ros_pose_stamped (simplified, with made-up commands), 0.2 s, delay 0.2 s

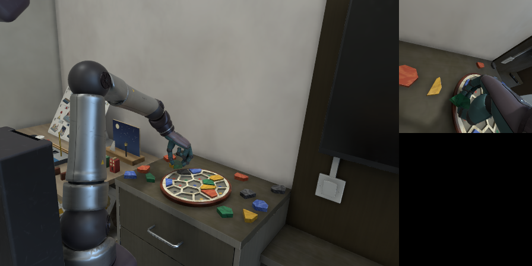R 552 51 59, -7 3 -100, 66 -75 -7, 26, tips 15 27 124, 23 67 125, 6 68 125, -10 42 56, -22 42 51. Base. Camera -351 -512 548, 84 44 -32, 48 -87 6
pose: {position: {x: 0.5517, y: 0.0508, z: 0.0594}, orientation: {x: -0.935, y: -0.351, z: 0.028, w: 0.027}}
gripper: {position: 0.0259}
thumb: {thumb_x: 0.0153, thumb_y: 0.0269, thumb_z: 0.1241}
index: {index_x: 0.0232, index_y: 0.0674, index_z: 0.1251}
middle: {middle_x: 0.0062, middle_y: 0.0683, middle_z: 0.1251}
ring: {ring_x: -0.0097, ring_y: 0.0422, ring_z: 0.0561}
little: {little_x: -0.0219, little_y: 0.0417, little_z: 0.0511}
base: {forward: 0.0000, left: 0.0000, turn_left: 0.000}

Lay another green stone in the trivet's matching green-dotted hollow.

pose: {position: {x: 0.4959, y: -0.0153, z: 0.0588}, orientation: {x: -0.793, y: -0.606, z: 0.032, w: 0.051}}
gripper: {position: 0.0114}
thumb: {thumb_x: 0.0162, thumb_y: 0.0407, thumb_z: 0.1203}
index: {index_x: 0.0224, index_y: 0.0600, index_z: 0.1232}
middle: {middle_x: 0.0057, middle_y: 0.0609, middle_z: 0.1223}
ring: {ring_x: -0.0098, ring_y: 0.0423, ring_z: 0.0557}
little: {little_x: -0.0214, little_y: 0.0414, little_z: 0.0512}
